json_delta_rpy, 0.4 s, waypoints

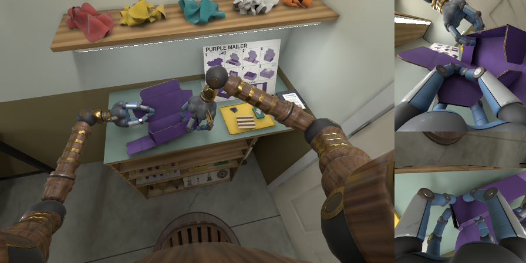R 585 -53 951, -3 31 -95, 65 73 22, 50, tips 0 -28 173, 29 -7 174, 12 42 179, -35 -8 176. L 666 145 978, 7 -99 -9, -100 -6 -6, 0, tips 0 7 177, 12 5 180, 7 -12 178, -5 -9 173. Base. Head -7 57. Camera 106 -9 1643, 53 -7 -84, -13 -99 0

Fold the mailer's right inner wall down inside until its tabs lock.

{"right": {"position": {"x": 15.6, "y": -6.3, "z": -21.5}, "rotation": {"roll": 5.6, "pitch": 0.4, "yaw": -1.0}, "grip": 0.14, "thumb": {"thumb_x": 0.0, "thumb_y": 1.5, "thumb_z": -0.7}, "index": {"index_x": -4.6, "index_y": 8.1, "index_z": -1.6}, "middle": {"middle_x": -17.8, "middle_y": -19.2, "middle_z": -8.9}, "ring": {"ring_x": 20.6, "ring_y": 11.3, "ring_z": -8.1}}, "left": {"position": {"x": -4.1, "y": -2.1, "z": -0.5}, "rotation": {"roll": 0.0, "pitch": 0.4, "yaw": -1.4}, "thumb": {"thumb_x": 0.0, "thumb_y": -26.4, "thumb_z": -19.6}, "index": {"index_x": -41.9, "index_y": -5.3, "index_z": -34.0}, "middle": {"middle_x": -7.8, "middle_y": 40.1, "middle_z": -32.2}, "ring": {"ring_x": 28.0, "ring_y": 9.2, "ring_z": -24.1}}, "base": {"forward": 0.1, "left": 0.1, "turn_left": 0.0}}
